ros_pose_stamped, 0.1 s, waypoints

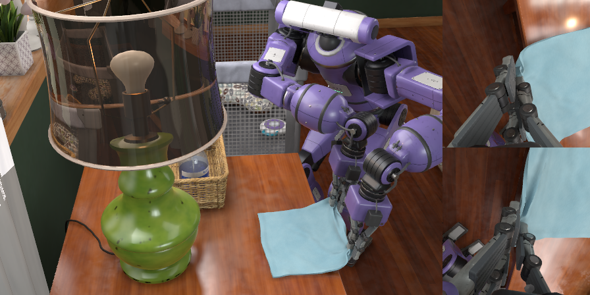R 549 270 695, 13 -13 -98, 69 -70 18, 3. L 683 401 693, 13 -12 -98, 69 -70 18, 0. Camera 1663 843 1652, -62 -57 -54, -66 75 -2
right_pose: {position: {x: 0.5494, y: 0.2701, z: 0.6951}, orientation: {x: 0.921, y: 0.379, z: 0.033, w: 0.086}}
right_gripper: {position: 0.0032}
left_pose: {position: {x: 0.6827, y: 0.4009, z: 0.6930}, orientation: {x: 0.922, y: 0.377, z: 0.038, w: 0.083}}
left_gripper: {position: 0.0000}

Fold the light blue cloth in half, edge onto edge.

right_pose: {position: {x: 0.5418, y: 0.2762, z: 0.6998}, orientation: {x: 0.920, y: 0.375, z: 0.037, w: 0.106}}
right_gripper: {position: 0.0062}
left_pose: {position: {x: 0.6756, y: 0.4106, z: 0.6970}, orientation: {x: 0.919, y: 0.377, z: 0.046, w: 0.104}}
